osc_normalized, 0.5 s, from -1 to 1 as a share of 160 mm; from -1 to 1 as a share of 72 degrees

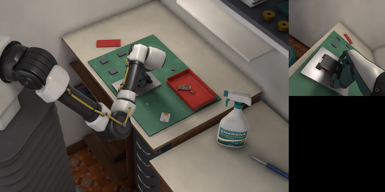R 444 -319 926, 0 0 -100, 59 81 0, 27, tips 17 18 108, 16 76 108, 6 45 63, -10 43 56, -22 42 51. Base. Camera -716 -800 2172, 64 25 -73, 35 -94 -1

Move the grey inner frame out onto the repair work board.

[0.000, -0.001, 0.024, 0.000, 0.000, 0.000, 0.75, 0.000, 0.000, 0.000, 0.000, 0.000, 0.000, 0.000, 0.000, 0.000, 0.000, 0.000, 0.000, 0.000, 0.000, 0.000, 0.000, 0.000, 0.000]
